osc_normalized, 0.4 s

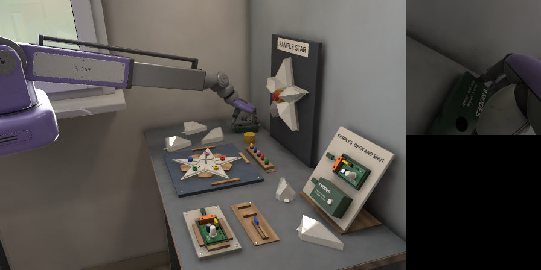R 876 91 21, 0 0 -100, 89 -46 0, 58, tips 15 -7 122, 16 101 119, 7 32 78, -9 30 71, -16 30 61. Base. Camera 109 -1011 542, 42 82 -38, 88 -47 -6

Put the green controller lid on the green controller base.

[-0.029, 0.000, 0.120, -0.001, 0.000, 0.007, 0.08, 0.000, 0.000, 0.000, 0.000, 0.000, 0.000, 0.000, -0.003, -0.024, 0.001, -0.002, -0.027, -0.002, 0.000, -0.006, 0.000, 0.000, 0.000]
